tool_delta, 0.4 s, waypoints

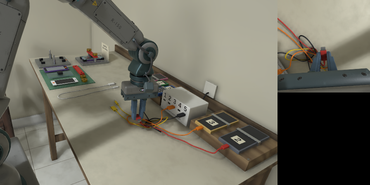R 26 393 627, 0 100 0, -94 0 -33, 15. Base. Camera 1278, 3 44 90, 100 -8 0

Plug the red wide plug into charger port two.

R467453494501500407485 B500500500
